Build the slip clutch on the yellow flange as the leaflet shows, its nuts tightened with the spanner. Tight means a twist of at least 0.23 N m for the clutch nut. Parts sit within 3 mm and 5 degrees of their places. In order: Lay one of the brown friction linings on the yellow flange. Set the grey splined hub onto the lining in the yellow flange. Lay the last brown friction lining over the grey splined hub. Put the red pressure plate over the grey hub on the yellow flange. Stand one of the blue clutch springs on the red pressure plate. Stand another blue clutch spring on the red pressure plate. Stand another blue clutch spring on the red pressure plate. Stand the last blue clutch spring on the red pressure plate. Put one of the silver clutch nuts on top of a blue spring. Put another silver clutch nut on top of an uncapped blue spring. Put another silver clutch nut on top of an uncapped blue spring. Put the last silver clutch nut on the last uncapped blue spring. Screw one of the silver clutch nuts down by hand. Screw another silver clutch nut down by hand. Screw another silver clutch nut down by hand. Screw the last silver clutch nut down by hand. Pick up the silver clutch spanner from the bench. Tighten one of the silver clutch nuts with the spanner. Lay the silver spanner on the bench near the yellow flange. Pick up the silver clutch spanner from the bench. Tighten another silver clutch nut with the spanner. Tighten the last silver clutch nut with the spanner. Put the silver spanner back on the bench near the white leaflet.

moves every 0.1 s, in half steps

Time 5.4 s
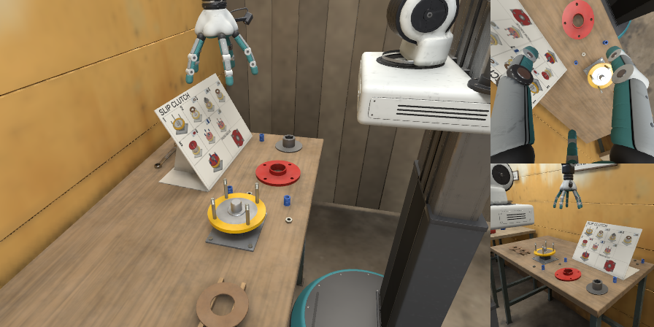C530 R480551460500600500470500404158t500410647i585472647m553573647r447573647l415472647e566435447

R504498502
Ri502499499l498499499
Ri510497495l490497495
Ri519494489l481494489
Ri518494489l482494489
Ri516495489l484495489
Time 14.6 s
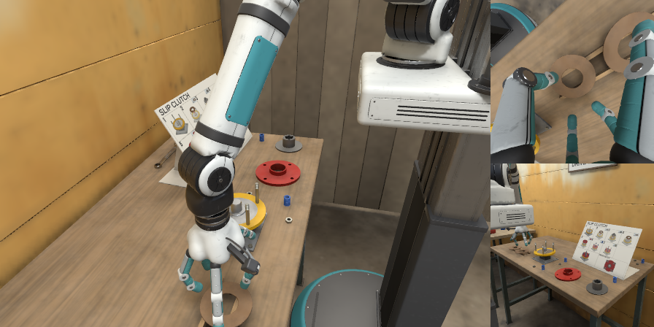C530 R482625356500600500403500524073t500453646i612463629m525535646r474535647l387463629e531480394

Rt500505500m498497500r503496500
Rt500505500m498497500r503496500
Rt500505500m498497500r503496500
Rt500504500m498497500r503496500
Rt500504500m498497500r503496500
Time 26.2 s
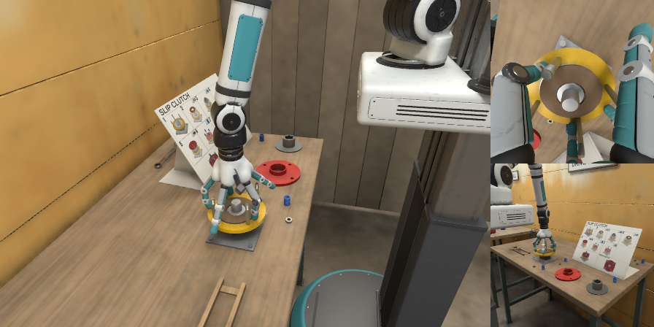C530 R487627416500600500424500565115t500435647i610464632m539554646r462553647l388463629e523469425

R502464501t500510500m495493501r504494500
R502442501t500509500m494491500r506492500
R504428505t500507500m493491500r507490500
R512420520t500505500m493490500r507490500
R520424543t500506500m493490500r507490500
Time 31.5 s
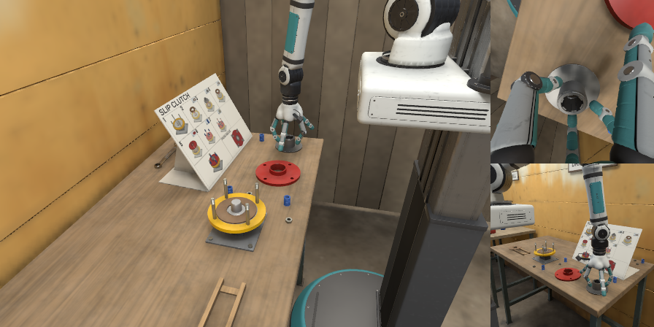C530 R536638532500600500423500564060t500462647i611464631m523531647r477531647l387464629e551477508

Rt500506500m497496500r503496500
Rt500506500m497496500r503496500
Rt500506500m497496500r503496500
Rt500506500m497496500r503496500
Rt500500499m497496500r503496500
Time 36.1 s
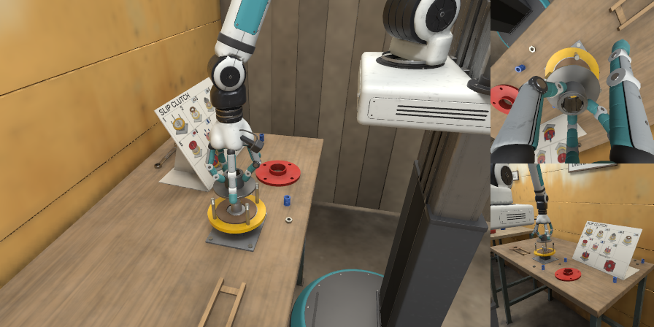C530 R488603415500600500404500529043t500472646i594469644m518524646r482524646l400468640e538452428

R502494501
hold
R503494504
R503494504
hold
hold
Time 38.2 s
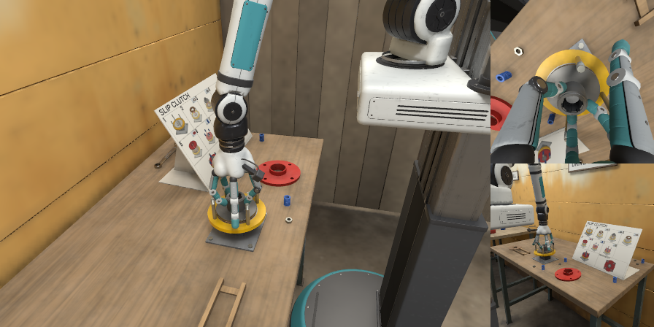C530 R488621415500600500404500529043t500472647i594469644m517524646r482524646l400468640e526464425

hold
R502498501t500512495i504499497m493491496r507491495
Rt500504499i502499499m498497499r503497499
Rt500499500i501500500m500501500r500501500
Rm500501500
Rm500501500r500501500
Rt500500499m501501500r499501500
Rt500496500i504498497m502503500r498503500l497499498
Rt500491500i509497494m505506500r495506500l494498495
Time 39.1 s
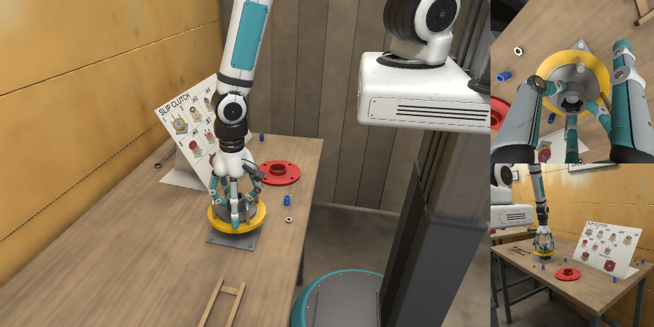C530 R488621415500600500404500529047t500469647i595469643m518526646r481526647l400468640e526464425

Rt500492500i510497493m507507500r494508500l491497493
Rt500496500i509497493m508507500r493508500l492498494
Ri506498495m509507500r492508500l493498494
Rm510506501r491507501
Ri505498496m510505501r490506501l496498497
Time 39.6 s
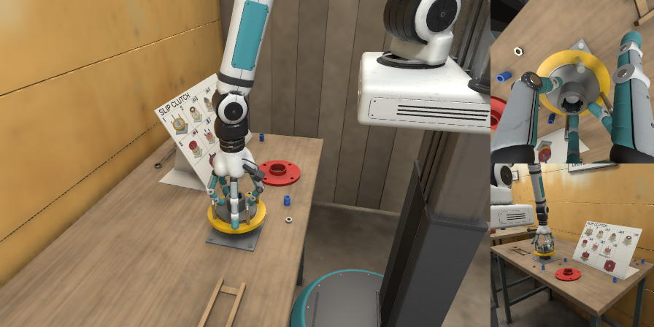C530 R488621415500600500404500529061t500462647i604466637m520533646r480533646l393465634e527464425

Ri510497491m509503501r491503501
Ri508497492m508501501r491502501l496499497
Ri506498495l496499497
Ri504499496m507498501r493500501
Rm507497501r493499501
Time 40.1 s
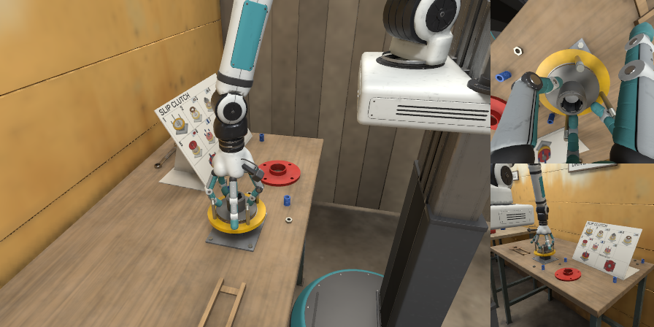C530 R488621415500600500404500529066t500462647i611464631m523536647r477536646l388464630e526464425

Ri501500499m507496501r493498501
R504490500t500494500m510501500r489502500
R504474500t500491500m513504500r486506500
R504452500t500488500m516508499r483510499
R505432498t500488499m518510498r482512498
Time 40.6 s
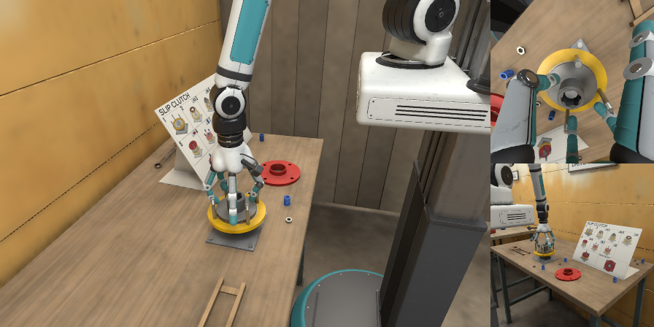C530 R488616415500600500404500529082t500454647i613464629m530541647r470541647l387464629e529461426

R501430473t500489499m517511497r483513497
R491444436t500489500m513512498r488513498
R483464409t500489500m501508500r500508500
R481484396t500489500m497506501r503505501
R483500393t500492500m495502502r505501502
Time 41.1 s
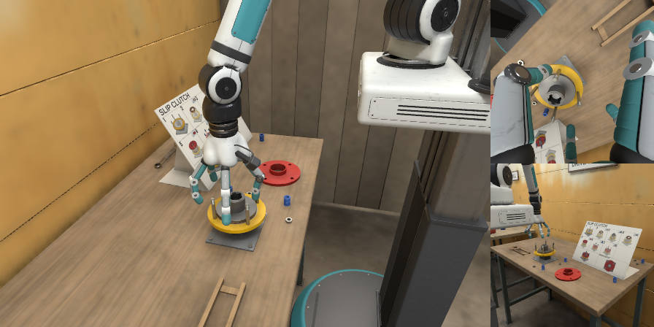C530 R485604397500600501404500529119t500436647i612464629m543555646r457555645l387464629e537456418

R485508394
R485512394
R485516394
R484522396497498501500
R484524396
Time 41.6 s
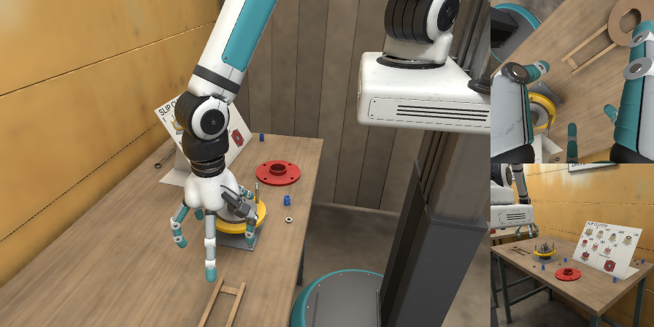C530 R480609367500600501404500529120t500432647i612464629m540555647r460555647l387464629e534467403

R484526396
R484528396
R484530398
R486532399
R487534407
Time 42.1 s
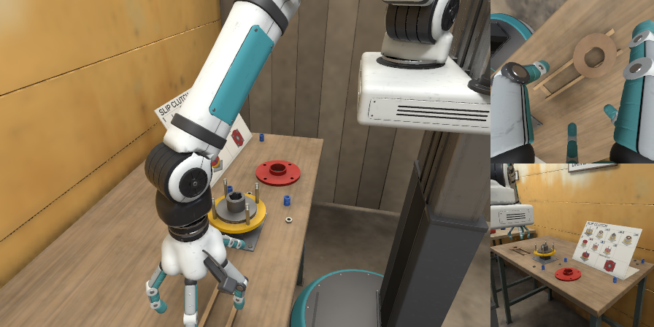C530 R476617338500600501404500528120t500432647i612464629m540555647r460555647l387464629e532486388

R487532418
R490530435
R494526456
R498518474
R500508491
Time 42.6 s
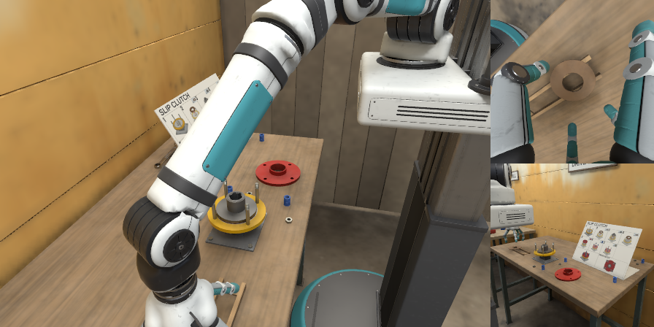C530 R473625322500600500404500528120t500432647i612464629m540555647r460555647l387464629e532503381

hold
hold
hold
hold
R504508502
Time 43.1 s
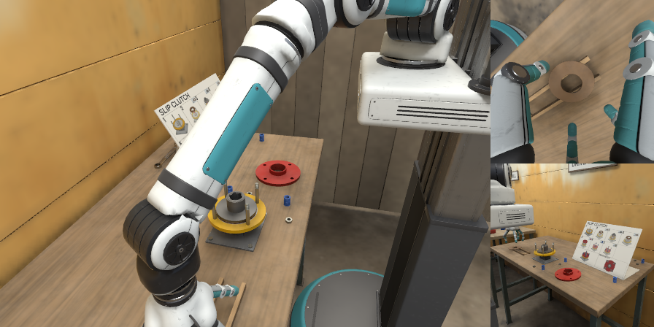C530 R473626322500600500404500528120t500432647i612464629m540555647r460555647l387464629e532503381

R504520502
R503532504
R501538503
R503544504
R504542502
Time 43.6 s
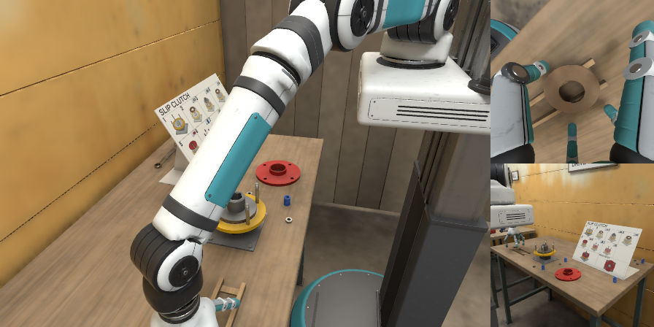C530 R473637322500600500404500528120t500432647i612464629m540555647r460555647l387464629e531511380

R504534502
R502522501
R504510502
hold
R504498502
hold
Rt500503500r501499500
Rt500506500m498497500r503496500
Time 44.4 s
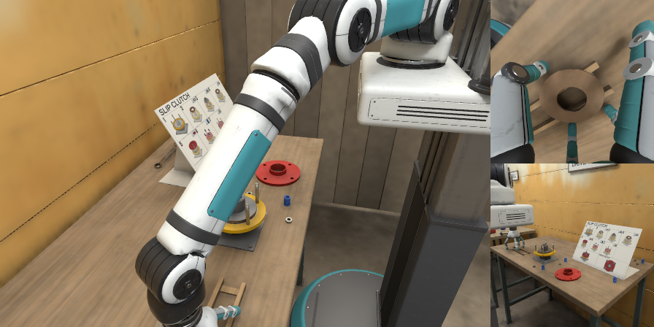C530 R473641322500600500404500528120t500432647i612464629m540555647r460555647l387464629e531516380

hold
Rt500503500m498497500r503496500
Rm498497500r503496500
Rm498497500r503496500
Rt500501500m497497500r503496500
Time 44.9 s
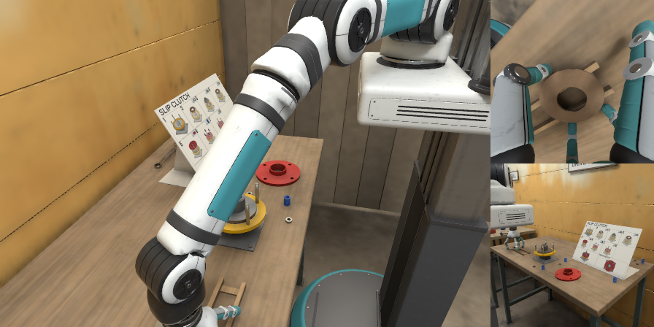C530 R473641322500600500404500528107t500438647i612464629m537550647r465548647l387464629e531516380

Rt500502500m497497500r503496500
Rt500503500m497497500r503496500
Rt500504500m498496500r503496500
Rt500499500m498496500r499500500
Rm498496500r499500500
Rt500501500m500500499r500499500
Rt500507500i498500501m499498500r503496500l502500502
Rt500511499i494502505m497496499r505494499l506502505
Rm496495499r505493499
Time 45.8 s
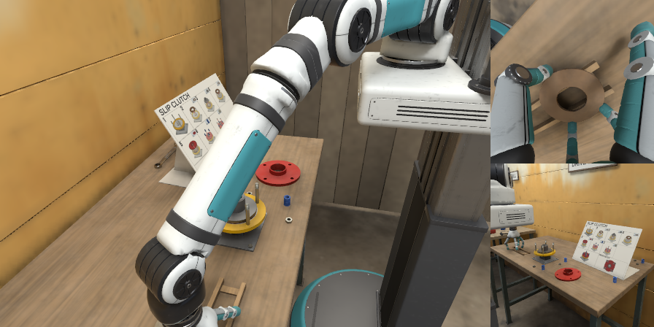C530 R473641322500600500404500528101t500440647i610464631m534547647r466547647l389464631e531516380

Ri494502505m495494499r505492499l506502505
R502496501i494502505r504492499l506502505
R502492501i494502505m496494500l506502505
R504488502i494502504l506502504
R504484502i494502504m497494500l506502504
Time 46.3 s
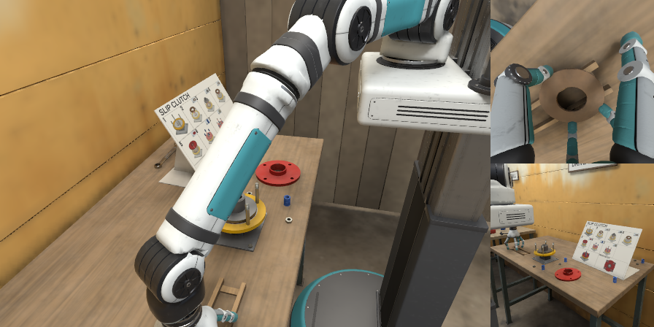C530 R473640322500600500404500528100t500440646i602467638m533546647r467546647l398467638e531515380

R502478501i493502504l506502504
R501470503i493502504l507502504
R503462506500498500500i493502504
R504452509i494502503
R506440522500496500500i495502502r503492499l503501502
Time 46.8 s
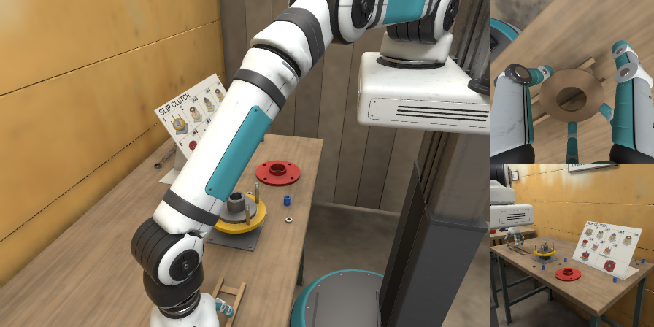C530 R473632323500600500404500527100t500440646i592470644m533546647r467546646l407470643e531507381

R509430539500492500500
R512428561501490498500
R515432577501490498500
R519440587502488501500l499500499
R519448595502488501500
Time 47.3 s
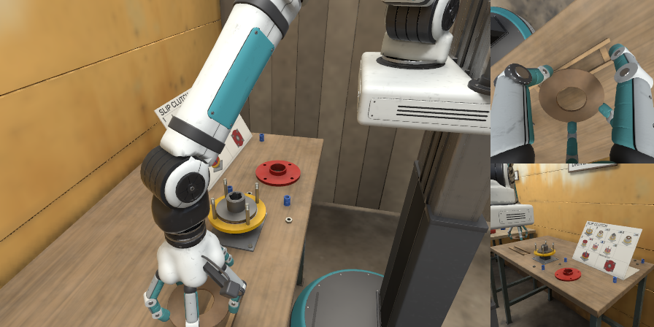C530 R476615340499600500402500518100t500440646i589471645m533546647r466546646l409470645e533482390

R519456599501488498500
R519464599501486498500l502500500
R520470602501486498500
R521476604503486499500l503501501
R520482606502488501500
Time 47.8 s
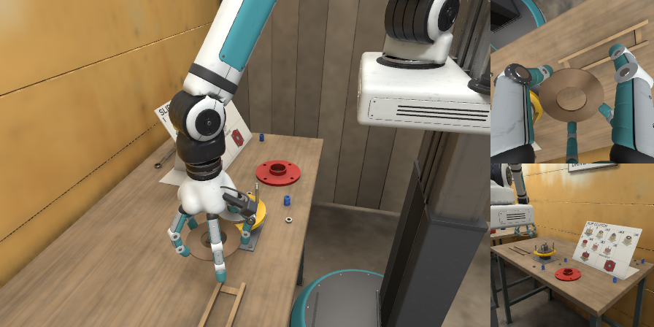C530 R480606367500600500400500506100t500440646i589471645m533546647r466546646l410471644e535465404

R521486604500488500500
R521490604501488498500
R520496606503488499500
R521502604502488501500
R520504602500488500500
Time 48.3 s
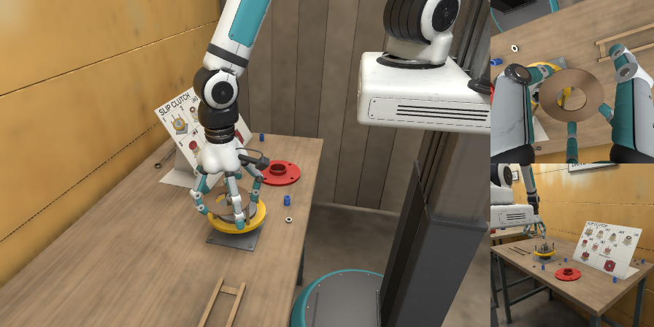C530 R485604396500600500400500494100t500440646i589471645m533546647r466546646l411471645e536456418

R517510591500490500500
R515514577502494501500
R513518555503496499500
R510518537500496500500
R506512519500498500500
